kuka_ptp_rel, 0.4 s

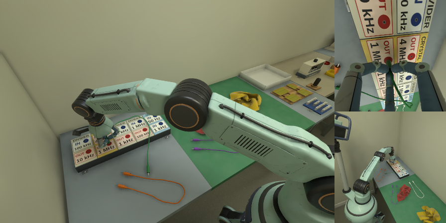R joints -15 59 45 -14 64 80, 676 136 74, 12 -16 -98, 49 -85 20, 7, tips 0 -12 132, 11 5 132, -10 4 132. Torso joints 273. Base. Camera 182 381 671, 43 -62 -66, -82 -58 1

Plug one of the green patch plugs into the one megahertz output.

PTP_REL {A1 0.02, A2 0.97, A3 -0.19, A4 -0.08, A5 -0.72, A6 0.18}
GRIP(0.0)
